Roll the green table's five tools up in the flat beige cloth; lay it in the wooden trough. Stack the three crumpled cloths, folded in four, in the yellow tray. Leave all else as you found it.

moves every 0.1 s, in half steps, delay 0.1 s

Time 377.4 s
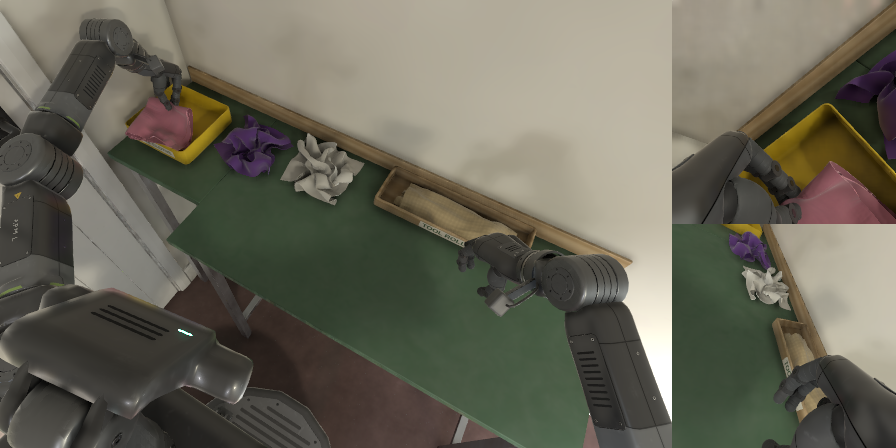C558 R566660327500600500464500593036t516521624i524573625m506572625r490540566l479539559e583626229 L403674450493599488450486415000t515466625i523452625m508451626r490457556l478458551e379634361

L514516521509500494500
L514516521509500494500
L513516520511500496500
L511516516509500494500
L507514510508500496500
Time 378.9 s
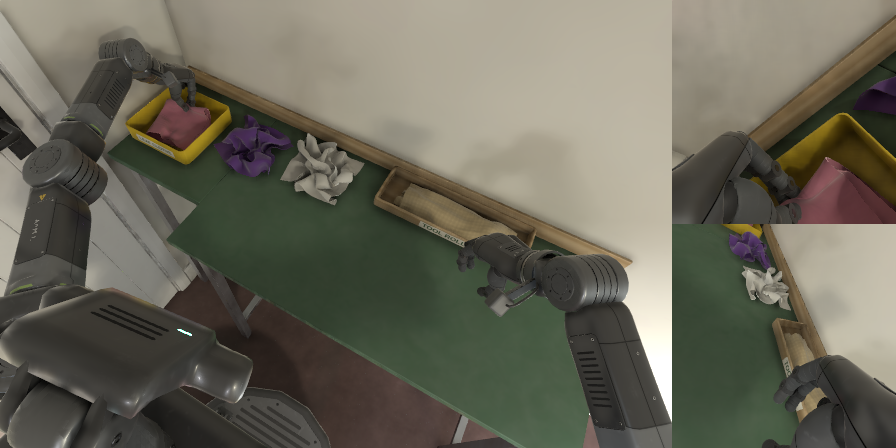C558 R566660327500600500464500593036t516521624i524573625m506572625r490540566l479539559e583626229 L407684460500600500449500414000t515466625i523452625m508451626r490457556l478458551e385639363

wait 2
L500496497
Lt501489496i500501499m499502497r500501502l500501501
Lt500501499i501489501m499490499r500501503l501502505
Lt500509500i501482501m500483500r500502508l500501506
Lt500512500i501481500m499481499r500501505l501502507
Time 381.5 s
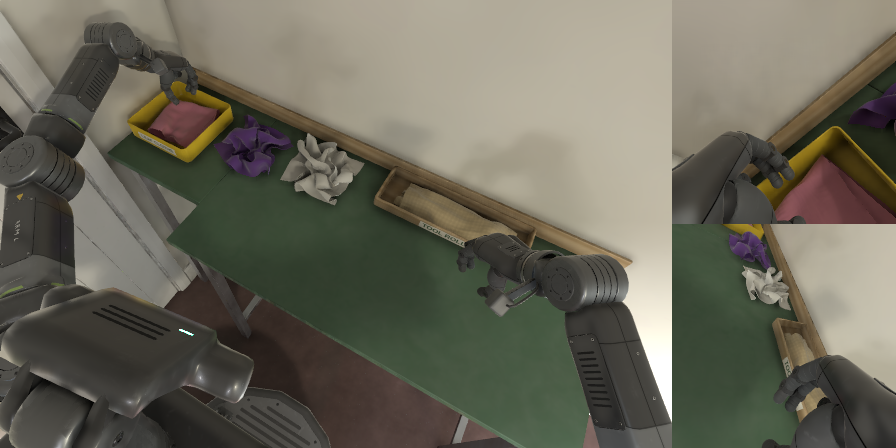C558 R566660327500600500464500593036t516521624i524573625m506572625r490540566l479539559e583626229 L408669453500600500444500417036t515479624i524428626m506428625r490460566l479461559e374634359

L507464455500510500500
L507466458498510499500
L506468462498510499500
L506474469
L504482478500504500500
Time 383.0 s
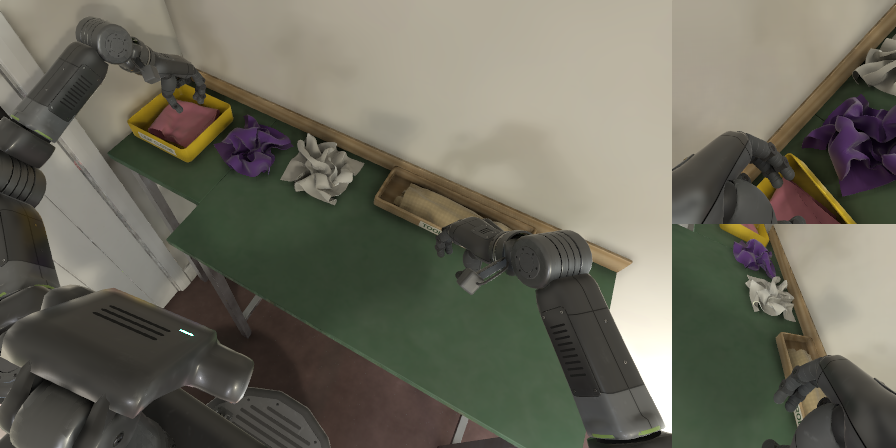C558 R554660338500600499460501592036t516521624i524573625m506572625r490540566l479539559e581623241 L421661433500600500429500430036t515479624i524428626m506428625r490460566l479461559e364634354

R431502558503490500500 L559500449501516498500
R431500558503490500500 L559498449501516498500
R431502558500492500500e474488573 L560500451498516499500
R431502561500492500500 L564502453498516499500
R434508560500492500500 L565508454500514500500
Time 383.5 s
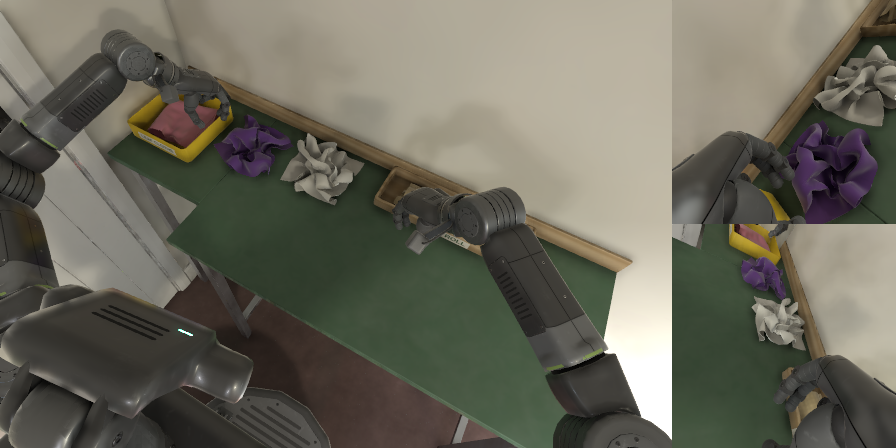C558 R536661353500600499453501588036t516521624i524573625m506573625r490540566l479539559e575620260 L436661421500600500420500440036t515479624i524428626m506428625r490460566l479461559e364634355

R435516559502492501500 L567514455500514500500
R436520557502492501500 L570518455500512500500
R436522557502492501500e455508572 L571520456500512500500e525502514
R436520557501492498500e452504569 L570520458500512500500e527500513
R435522559501492498500e448508568 L570518458500512500500
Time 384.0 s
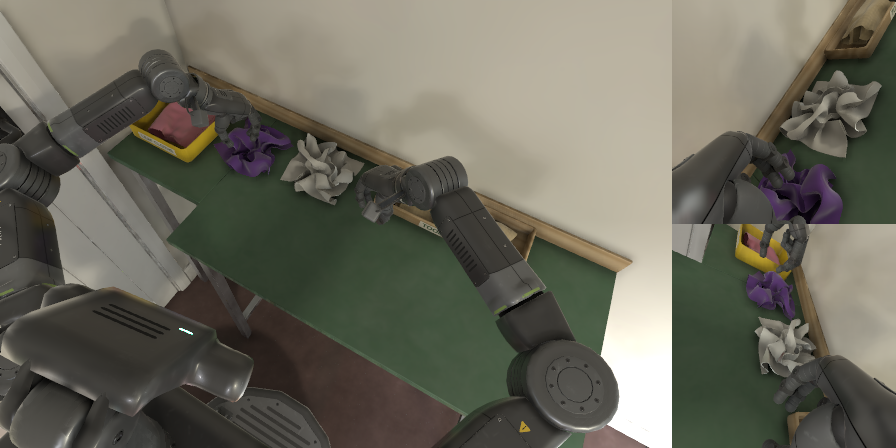C558 R519666369500600499447501585036t516521624i524573625m506573625r490540566l479539559e565621278 L454666411500600500414500449036t515479624i524428626m506428625r490460566l479461559e369635358

R440520555503492500500e449514564 L566520460500512500500
R445518549502492501500e449516557 L561518463500510500500
R459512537 L547514468500508500500
R471508525502496501500 L533508477501506498500
R487502510
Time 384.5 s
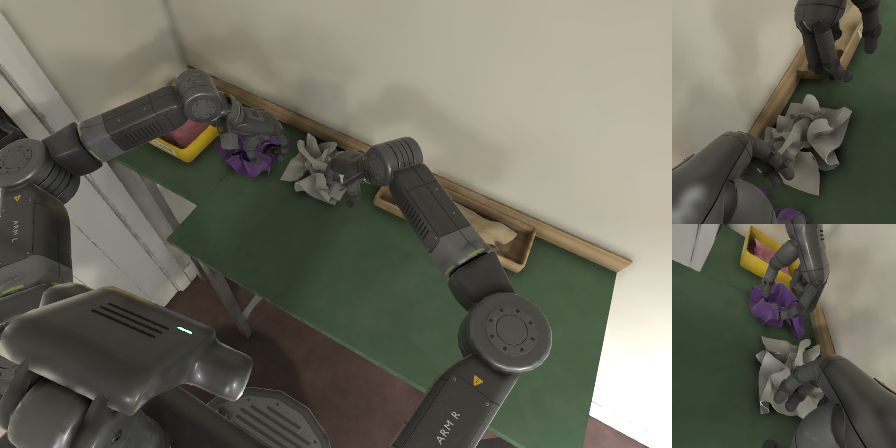C558 R507671380500600499442500582036t516521624i524573625m506573625r490540566l479539559e555624289 L467671404500600500410500456036t515479624i524428626m506428625r490460566l479461559e375636360

R494500501 L505498494
hold
hold
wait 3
R504498495
hold
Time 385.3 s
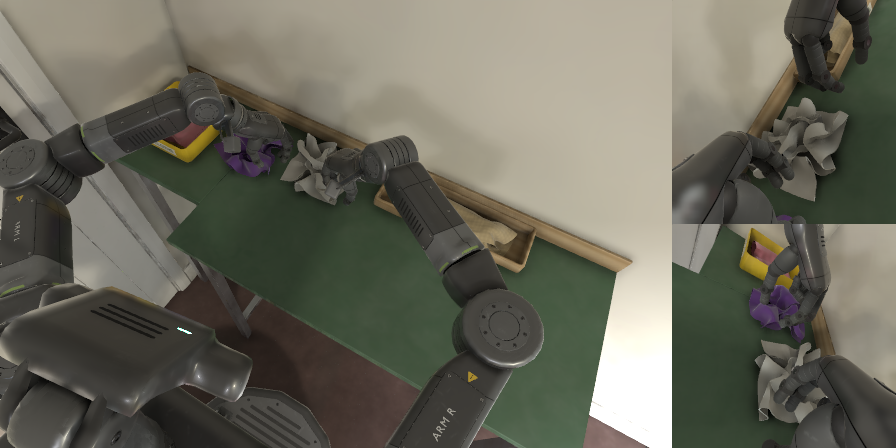C558 R506671381500600500442500581036t516521624i524573625m506573625r490540566l479539559e554625291 L468671403500600500410500457036t515479624i524428626m506428625r490460566l479461559e376636360

hold
hold
R498502499505498504500t499501500i500498500m500498500 L504502501504496495500t500497500i500503500m500502500
R497508500511496509500t500502500 L509508504506492489500t500496500m500501500
R496516502519494515500t500506499i499496499m500497499r500500498l500500499 L514516508512488481500t500491499i500505499m500503499r500500498l500499499
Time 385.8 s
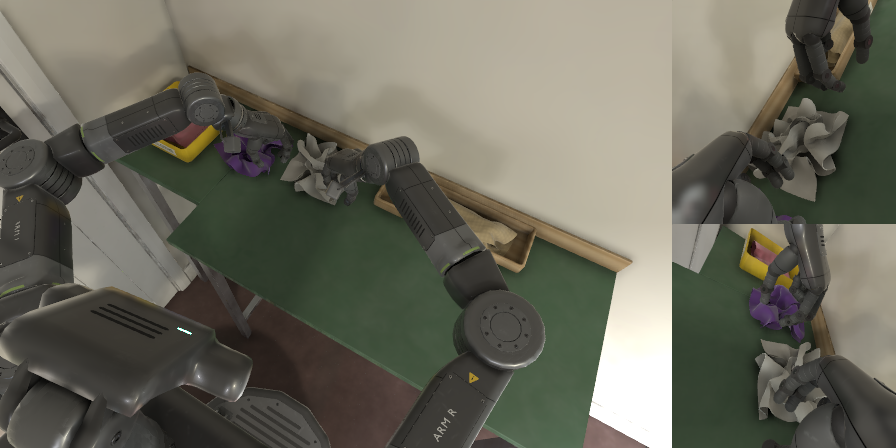C558 R506671381499600501441498581036t515522624i524572625m506572625r490540566l479539559e554625290 L468671403501600501410502456035t515478624i524428626m506428625r490460566l479461559e376637360

R495522504525492519500t500499500i500499500m500499500r499500500l500500501 L519518512515486477500t500498500i500502500m500501500r500499500l500499500
R495526506529490522500t500503500i500498500m500498500l500500499 L521522511516484472500t500501500i500500499m500501500r500499500l500500501
R494526508527490523500t500499501i500500501m500499501r500500501l500500501 L521522511516482472500i500499500r500500501
R492526507526490522500t500503500i500499500m500499500l501500500 L520522510516482472500i500499500
R492526507526490522500t500499500 L517524511518484473500
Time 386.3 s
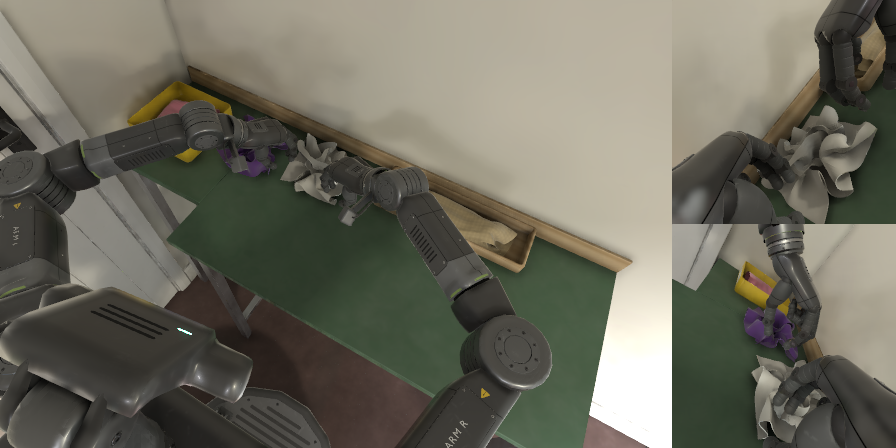C558 R504678384480595522438470573029t515525624i524569626m506569626r490540566l478539559e561642285 L474677408522596516420527446030t515475624i524431625m506430625r490459566l478461560e370644358

R494526508525492519500 L515526507515486477500
R494530511521492519500e492572494 L510528503512490484500
R493530512516492515500i500501500 L507528500510492487500
R492528517513492513500 L504528501507494490500
R490518520510494507500 L503522500
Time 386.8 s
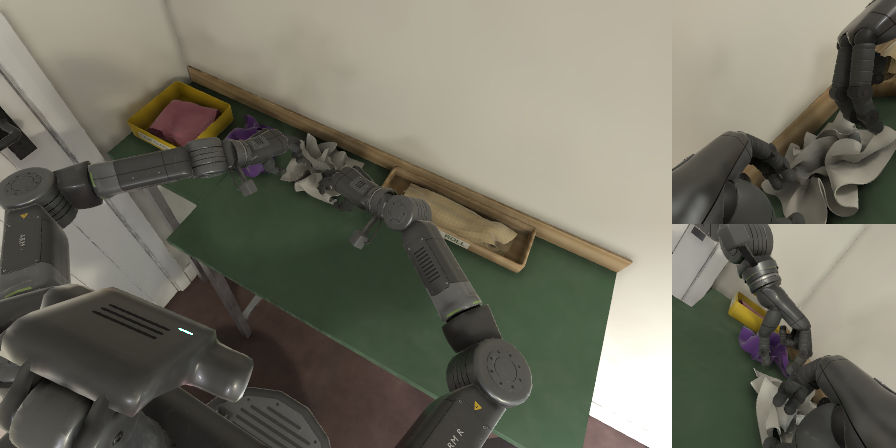C558 R502685388464586536440449561030t515524624i524569625m506569625r490540566l479539560e559660284 L477685410535589529432545442030t515476624i524431625m506430625r490460566l478461560e369653356

R490510523 L502516497
R492504517 L500510497
R497504508 L500508497
L501504498
R501500498
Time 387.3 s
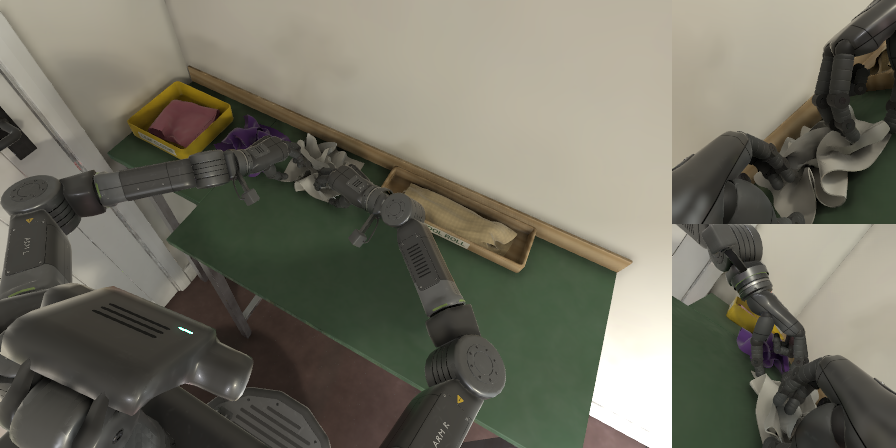C558 R500688392461584538440446558030t515524624i524570625m506569625r490540566l479539560e555663287 L477688410536588530433547442029t515475624i524431625m506430625r490460566l478461560e369655355

L501502498
hold
Lt500502500
R501500496t499500501 L500502497t500503501
R500500493 L499502494502502501500
R501502488 L497502490502504501500t500504501
R503502482 L495500486500508500500
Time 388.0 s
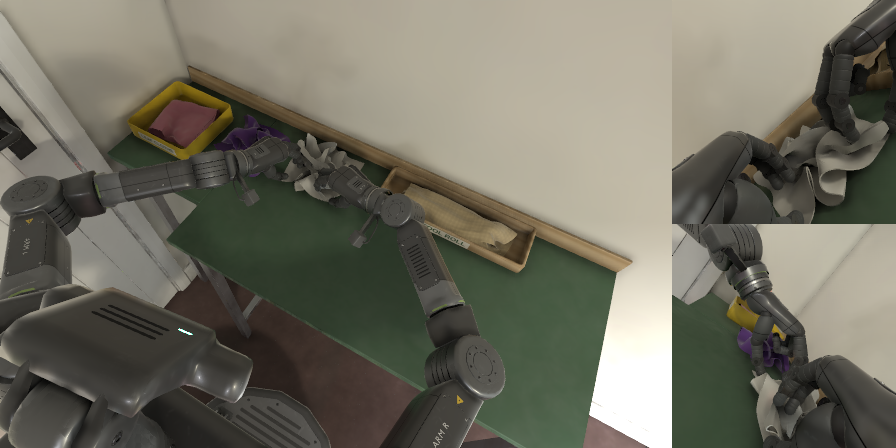C558 R500688392461584538440446558028t514526624i524570625m506569625r490540566l479539560e555663286 L477688410536588530432547443028t515473624i524431625m506430625r490460566l478461560e368655355

R504500475498498499500t501497500 L493500482500510500500t500506501
R505498474t501495501 L491500483500512500500t500506501
R505498474t501494501 L491500483500512500500t500507501
R507500475500498500500t501494501 L492502484500512500500
R505500476500496500500 L492502484500510500500
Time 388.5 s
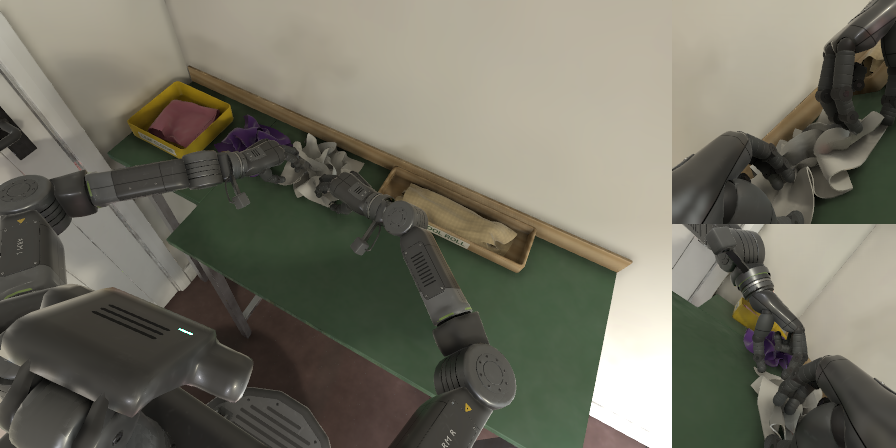C558 R501688386462584537439446558028t515526624i524570625m506569625r490540566l479539560e559663282 L475688406539588527428547450029t515474624i524431625m506430625r490460566l478461560e365652354

R505500476 L492502484500510500500t501507501
R505500481498498499500t501494500 L493502487500508500500e491480498
R502500484 L494502491499506502500e496484499
R503500490t501493501 L498502493499504502500t501507501
Lt500507501
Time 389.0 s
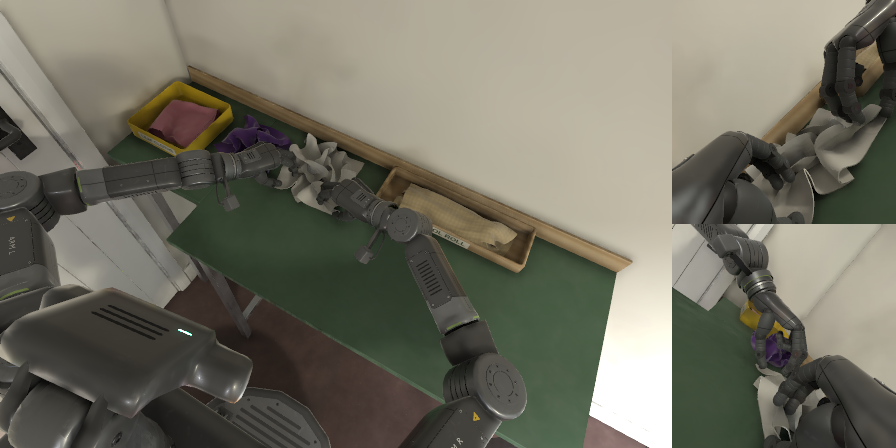C558 R502688382462585536437447557029t515525624i524570625m506569625r490540566l479539560e562662279 L474688404541588524425547455030t515475624i524431625m506430625r490460566l478461560e363649353

hold
L500504497
Rt501493501
R500502497 L498504496
R500502490500498500500 L497504490499506502500
R502502481498498499500 L492504484499512502500t501508500
R503502470 L485504476500518503500
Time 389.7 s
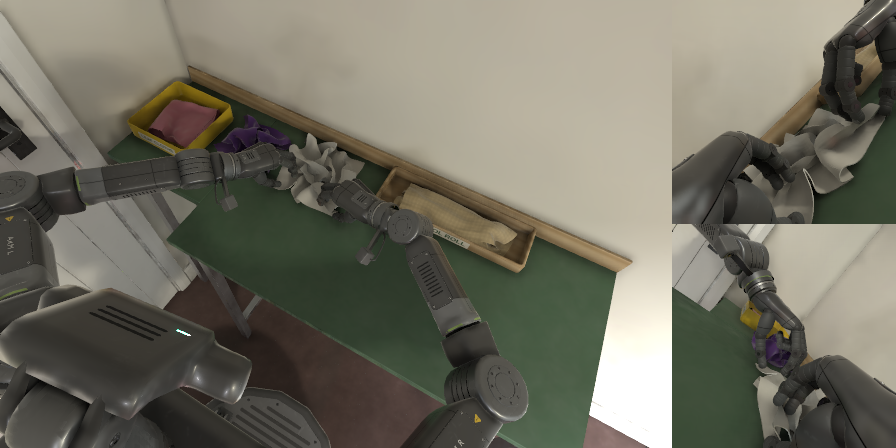C558 R502688381461585536437447557029t515525624i524570625m506569625r490540566l479539560e563662278 L474688403541588523423547457030t515475624i524431625m506430625r490460566l478461560e362647353

R504502462497498498500e521490479 L482504471500522503500
R503502460497496498500t500493501e523488477 L480504470499524502500t501508501
R503502460497496498500t500492501e520490477 L480504470499524502500
R503502460497496498500e518494476 L479504469499526502500
R503502460495498496500e518494476 L480504467500528503500t500507502
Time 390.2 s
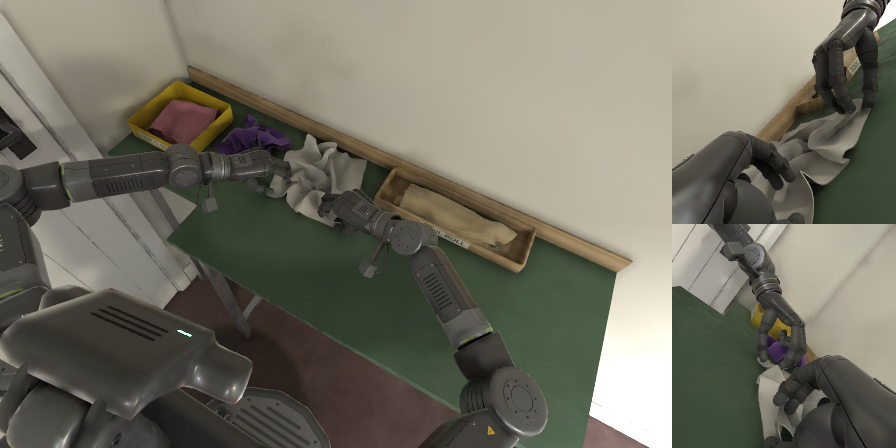C558 R503688372462586533435450557029t515525624i524570625m506569625r490540566l479539560e568660272 L469688396544589515416546472031t515476624i524431625m506430625r490460566l478461560e358644351

R504504462495498496500e516492479 L481504468499528504500
R501504466495498496500t501493501 L483504472498528506500t500501501i500502500m500502500l501500499
R501504468496498495500 L484504475500530507500t501493499i499506499m500505499r500500497l501499498
R501504468495498494500 L484504475500530507500t501501500i500499500m500500501r500500499l501500500
R501504468495498494500t502493501 L484502475500530507500t501504500i500498500r500500501l500500501
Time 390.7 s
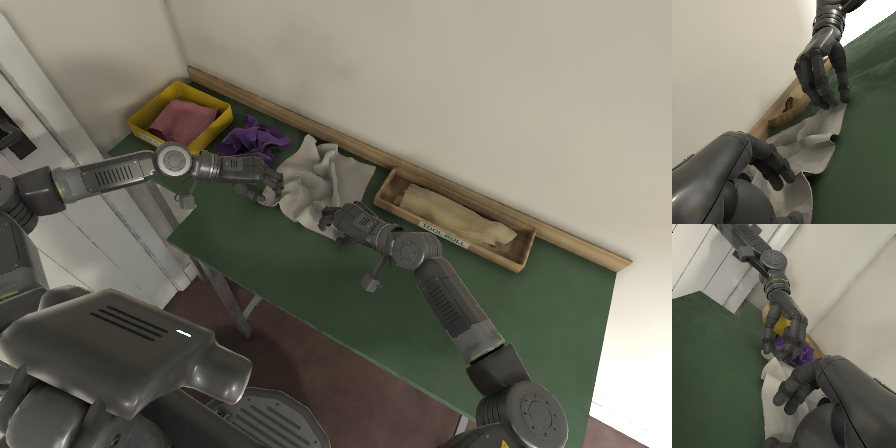C558 R503688364465589530432454557030t514524624i524570625m506569625r490540566l479539560e572657267 L465689389542591504410542493022t515471624i523434625m506433625r490460565l479461559e356647349

R501504468494500495500 L485498476501530506500t500508501r500500501l500500501
R501504468495500496500 L485500476501530506500t500507501m500499500r500500501
R501504468495498496500 L484500478500530507500t501507501
R500504470496498495500 L484502478500528507500e511496509
R501504473495500496500 L486502479500524507500t501507501
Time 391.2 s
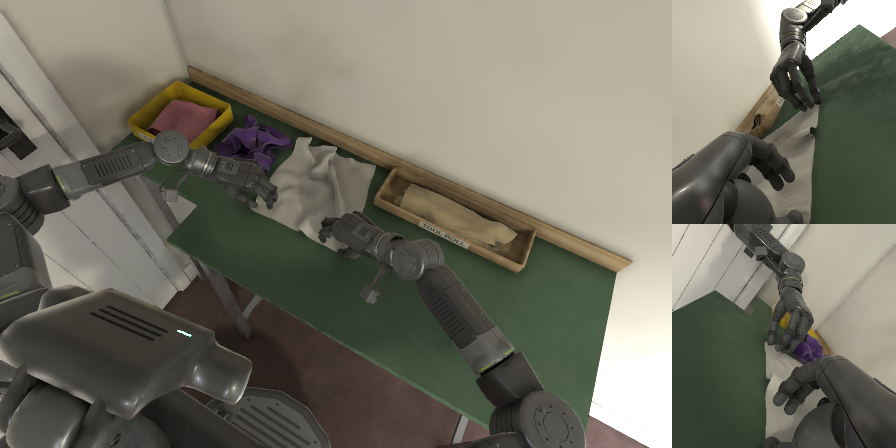C558 R504688357469591526429459558030t515524624i524570625m506569625r490540566l479539560e575653263 L461689384537593494409537517028t514474624i523431625m506431626r490460566l479461560e358648350

R501504478495500496500 L489502484501520506500t501507502
R499504484 L491502488499514504500
R500504490 Lt502507502
Rt502493501
hold
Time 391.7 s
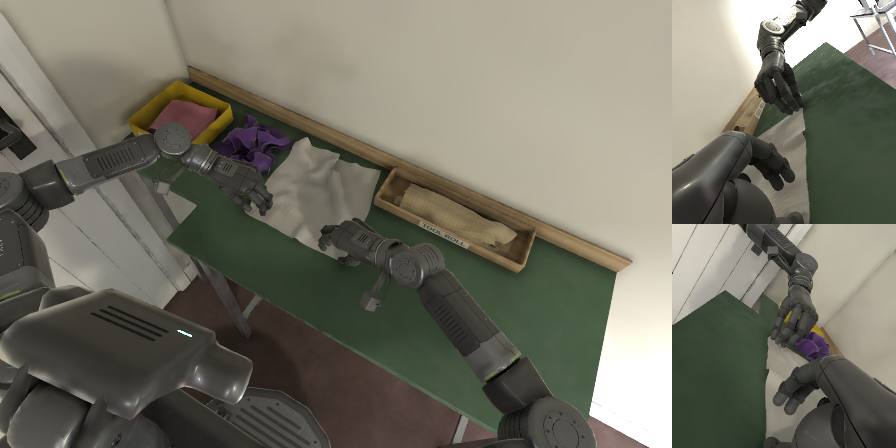C558 R504688353471593524429462559030t515524624i524570625m506569625r490540566l479539560e576652262 L458689381533594490410534528029t514474625i523431625m506431626r490460566l479461560e359647351

L500504497500500500500t503508501
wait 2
R498504499495500494500 L501506496502502507500
R496506499490500487500 L502506494505506514500
R493506502483502479500e488456536 L505506494507510523500t503508501
R493508502478504476500t502493501 L508508493511510529500
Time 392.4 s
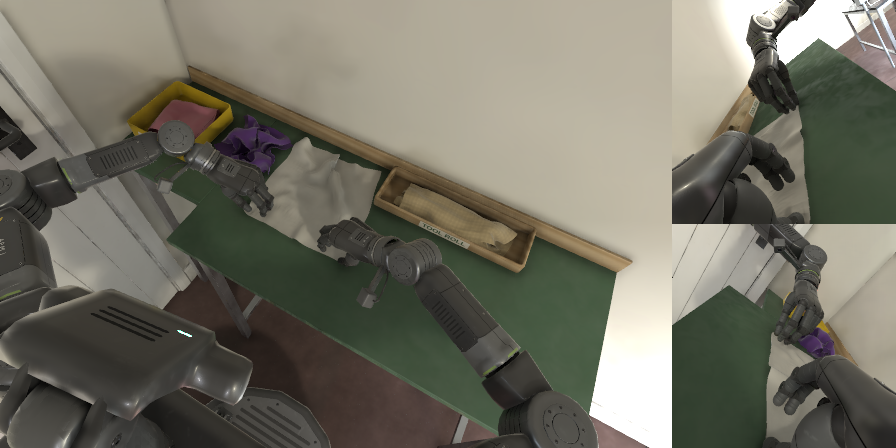C558 R503689353478596518426472561030t515524624i524570625m506569625r490540566l479539560e574647266 L459689381525597492409526533030t515475625i523431625m506431626r490460566l479461560e362646353

R494508505477504475500 L508508493511510531500
R495510504478504476500 L505508494511510529500
R496508502483502479500 L504506495509508522500t501506500
R497506500488502486500t501495501 L502506497506506515500
R498504499493502492500t500496501 Lt500504500
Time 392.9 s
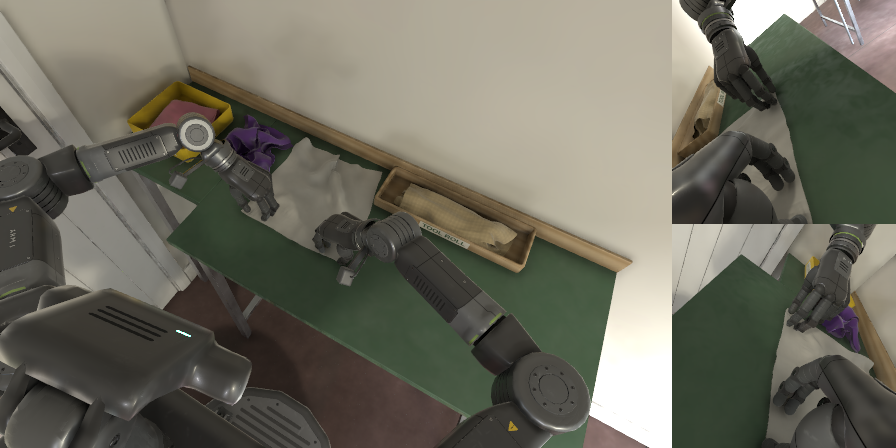C558 R503690354497600503425496566033t516521625i524570625m506569625r490540566l479539560e569638275 L460690380504600499409504541033t517479625i523431625m506431626r490460566l479461560e369643357

Lt500503500
Rt500498500 Lt499501500
Rt500499500
Lt499500501
Rt499506500i500495500m500495500 L501500498t499499501
R500502500t499507499 L502502497
R496502502t499507499m500495500 L506502495t498499500
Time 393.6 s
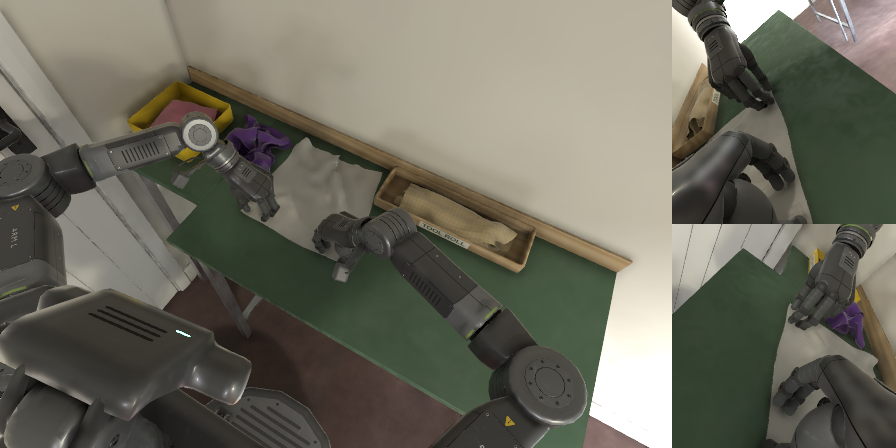C558 R503690354498600502425498566029t516523625i524567625m506567625r490540566l479539560e569637276 L459690380503600499409503541033t516479625i523431625m506431626r490460566l479461560e370642357

R495502504t500507499i500495500m500495500 L506502495t498498500
R495502504i500495500m500495500 L506502495500500500500t499497499
R496502502i500495500m500495500 L506502495t499496499
R496500502t500504500i500495500m500495500 L506502495
R496500502i500495500m500495500 L506500495500500500500t500497499
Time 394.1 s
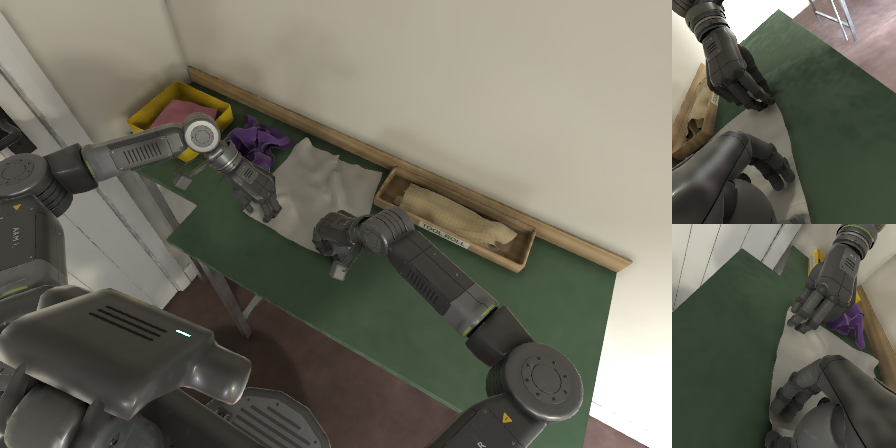C558 R501691355498600502425498566013t515530624i524559625m506558625r490540566l479539560e568638277 L461690379502600499409502541031t514477624i523431625m506431626r490460566l479461560e370643358

R496500502t500504500i500495500m500495500e494494508 L506500495
R496502502t500504500i500495500m500495500 L508500493t501498500
R496502502t500504500i500495500m500495500 L506500495
R494500501498500499500t500504500i500494500m500495500 L506500495
R494502501t500505500i500494499m500494499 L506500495500500503500
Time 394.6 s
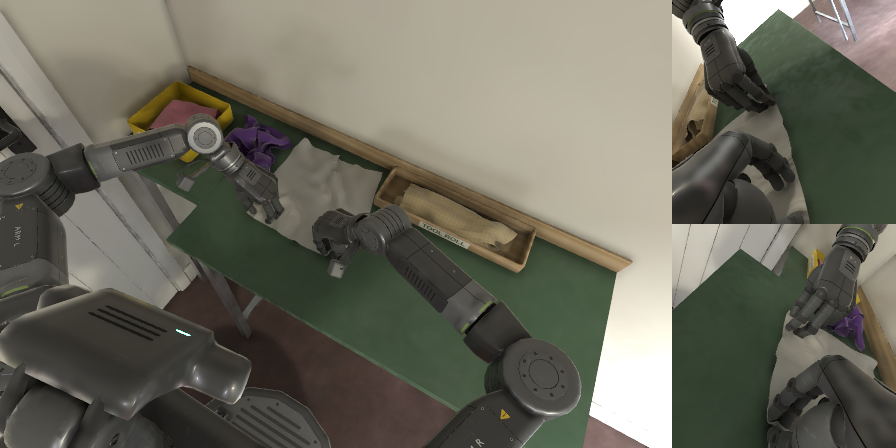C558 R500690356498600501425498566001t515536624i524552626m506551626r490540566l479539560e567636279 L462690379502600499409502542029t514475624i523431625m506431625r490460566l479461560e371643358

R496502502t500505500i500495499m500495500 L506500495t501499500
R497500500t500506500
Rt501506498i499498499m500497498 Lt501500500
Rt501513496i498495498m500494497r500500498l500500498
Rt502517494i498493497m499491495r500500497l500500497
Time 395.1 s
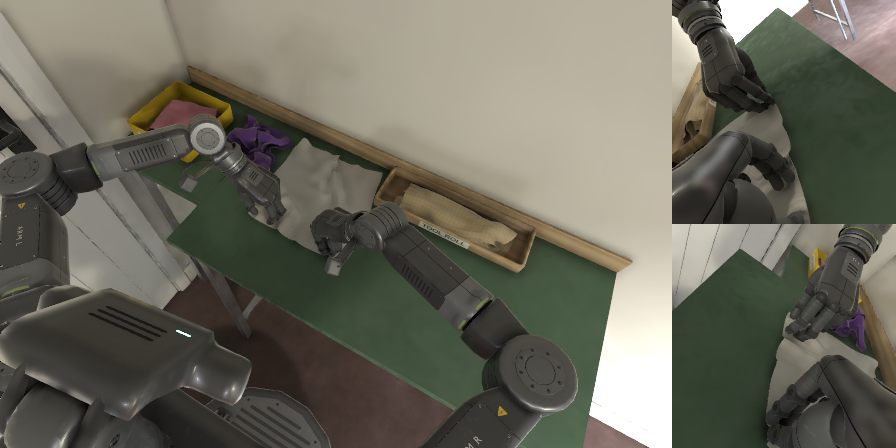C558 R500690356499600501425499566000t515537625i524547625m507549626r490540566l479539559e566636279 L463690378501600499409501542029t515475624i523431625m506431625r490460566l479461560e372642359

hold
Rr500500497l501500497 Lt501500501
Ri498497499m499492496r500500497
Rl501501498 Lt502501501
Rr500500497l500500498
Rl500500498
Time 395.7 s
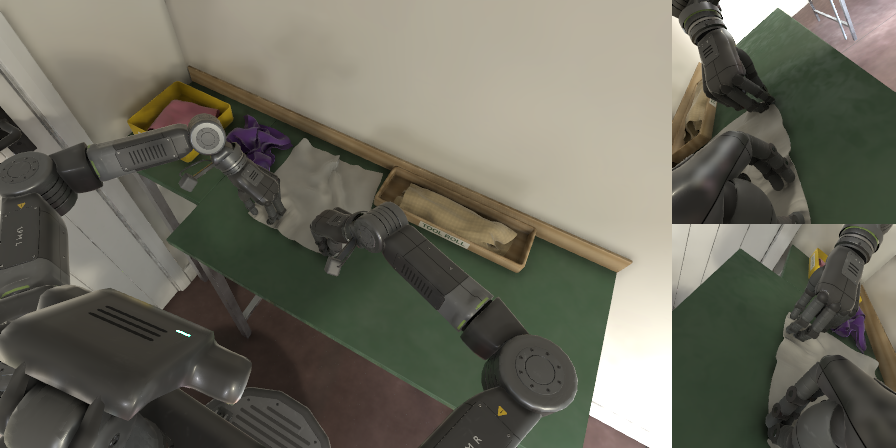C558 R500690357499600501425499566000t515538625i523544624m507548626r490540560l479539554e566636279 L463690378501600500409501542029t515475625i523431625m506431625r490460566l479461560e372642359

Rr500501497l500500498 Lt501501500
Rl500501498
hold
Rr499501499l500501499 Lt501502499
Rr499501499l500501499 L500498497
hold
Rr500501499l500501499 L501498498
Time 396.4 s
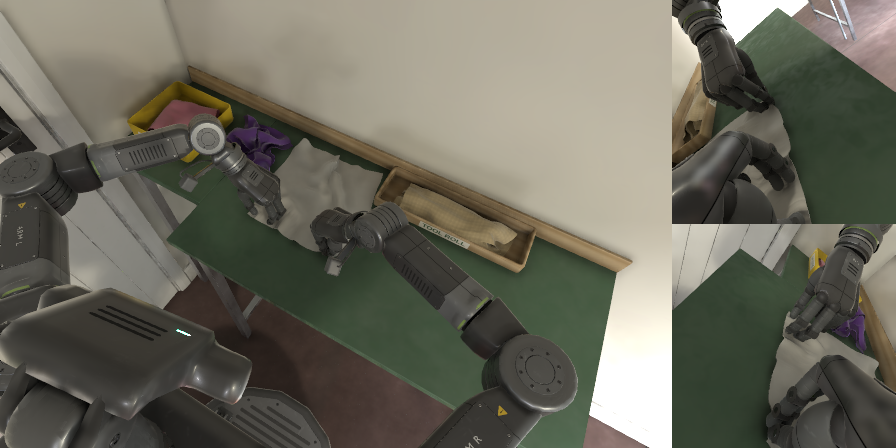C558 R500690357499600501425499566000t515538625i523544624m507548626r490542556l478541551e566636279 L463690378501600499409501542031t516477624i523431625m506431625r490460566l479461560e372642359

hold
Rr500502499 Lt499499501
hold
hold
hold
L501500498
hold
hold
Lt499499499
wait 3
Lt500502500i500497500m500497500
Lt500503500i500496500
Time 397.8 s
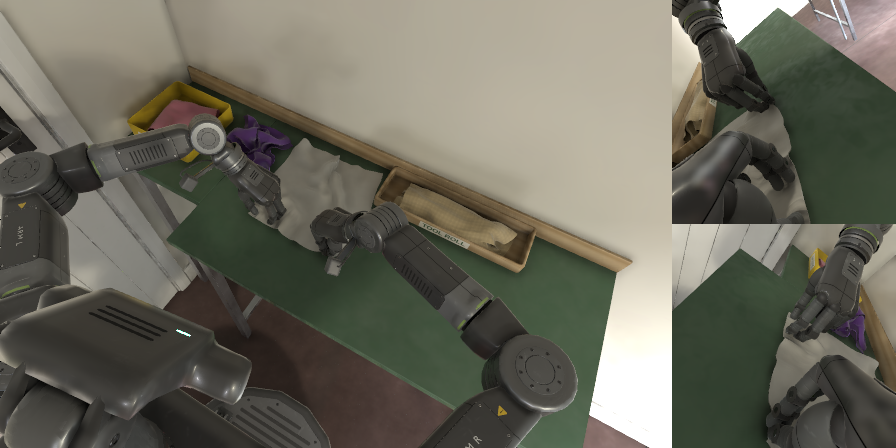C558 R500690357499600501425499566000t515538625i523544624m507548626r490543556l478542551e566636279 L463690378501600499409501542030t515475624i523431625m506431625r490460566l479461560e372642359

L500498497500500497500m500496500
Lt500503501m500498500
hold
Lt500502501i500501500m500501500
Lt500502500
hold
Lt501502500
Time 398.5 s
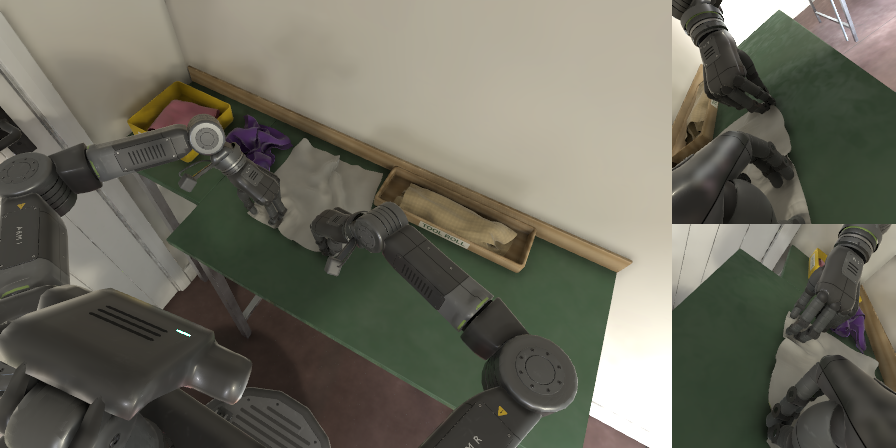C558 R500690357499600501425499566000t515538625i523544624m507548626r490543556l478542551e566636279 L463690378502600499409502542035t514478624i523428625m506428625r490460566l479461560e372643358

Lt501496500i500504500m500505500
hold
Lt500495500i500504500m500505500
L501500498t500495500i500504500m500505500
Lt500496500i500504500m500505500
Lt500496500i500504500m500505500
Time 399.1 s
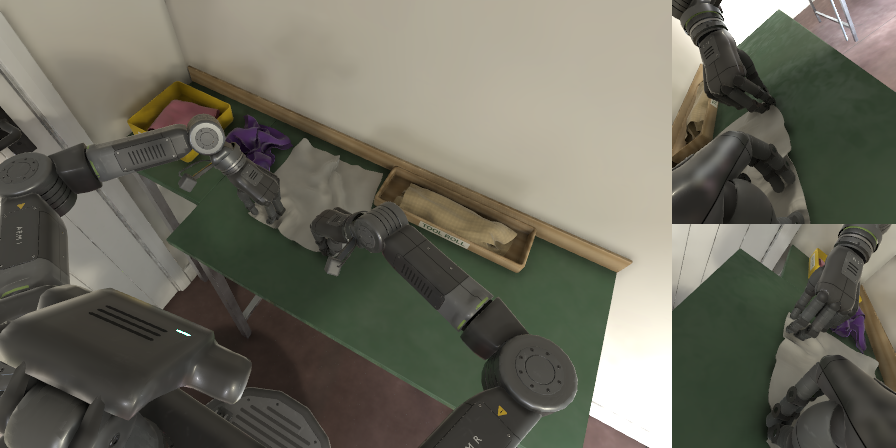C558 R500690357499600501425499566000t515538625i523544624m507548626r490543556l478542551e566636279 L463690378502600499409502541024t515474624i523434625m506435625r490460566l479461560e372643358

Lt500496500i500504500m500505500
Lt500495500i500504500m500505500
Lt500495500i500504500m500505500
Lt500495500i500505500m500505500
Lt500495500i500505500m500505500
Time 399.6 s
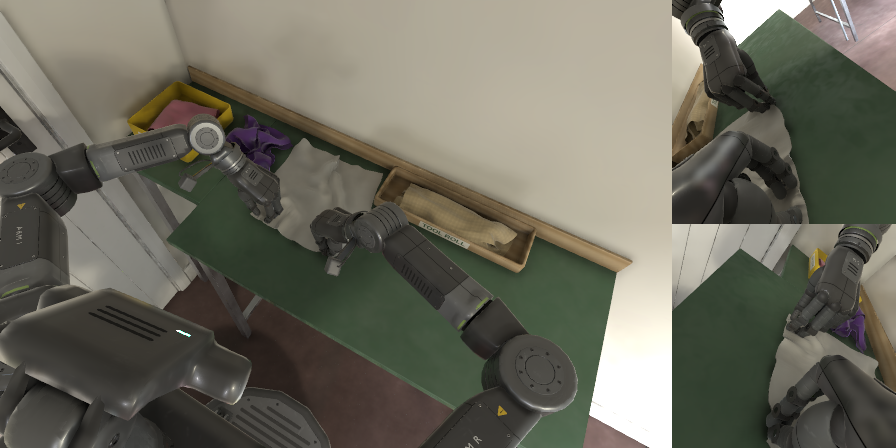C558 R500690357499600501425499566000t515538625i523544624m507548626r490543556l478542551e566636279 L463690378502600499409502541013t514468625i524440625m506442626r490460566l479461560e372643358

Lt501495500i500505500m500506500
Lt501494500i500505500m500506500
Lt501494500i500505500m500506500
Lt500494500i500506500m500506500
Lt500492499i500506499m500505499
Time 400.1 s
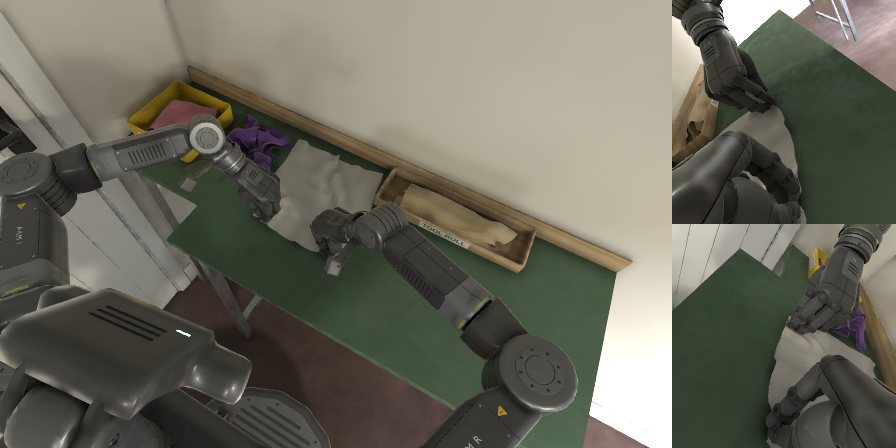C558 R500690356499600501425499566000t515538625i523544624m507548626r490543556l478542551e566636279 L463690378502600499409502541002t515464625i524446626m506449626r490460566l479461560e372643358

Lt500495499i500506499m500502499
Lt501487496i499504498m499506496r500500499
Lt501481494i498505498m499510495r500500497l500500497
Lt502476491i497506497m499512493l501500497
Lt502478492i498505498r500500497
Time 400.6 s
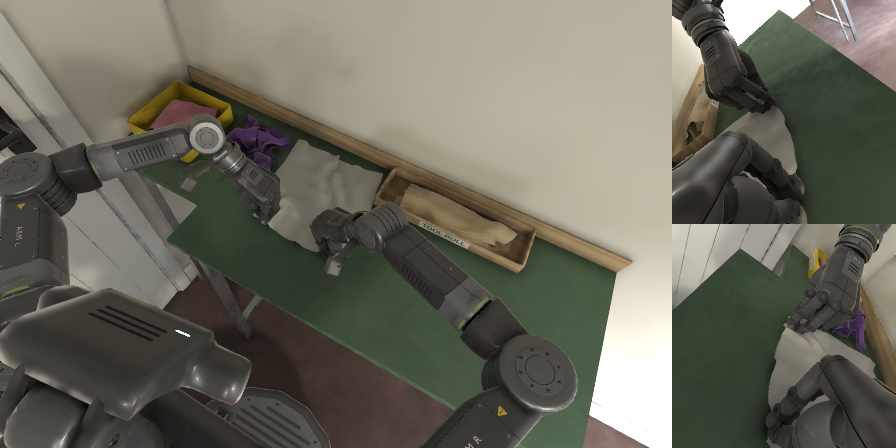C558 R500690356499600501425499566000t515538625i523544624m507548626r490543556l478542551e566636279 L463690378502600499409503541000t515461625i523453624m507449627r490460565l479461558e372643358

Lr500500497l501499498
Ll500500498
Lr500500497l500500498
Lr500500497l500500498
L500502497l500499498
R501494498 L500496497r500499497l500499498
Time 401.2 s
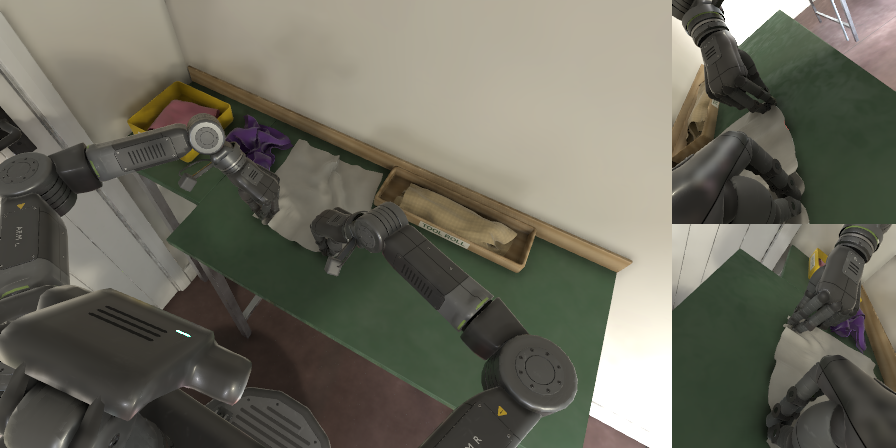C558 R500690357499600501425499566000t515538625i523544624m507548626r490543556l478542551e566636279 L463690378502600499409503541000t517461626i522453624m509448627r490460560l479460554e372643358

R501486498502500501500 L500488497498498499500l500499498
R501474498503500502500 L500478497500496497500l500499498
R501466496505500504500 L500468497500496497500r500499499
R500462493 L500462497498496496500l500499499
R500462493503502502500 L500462497498496496500e496484499
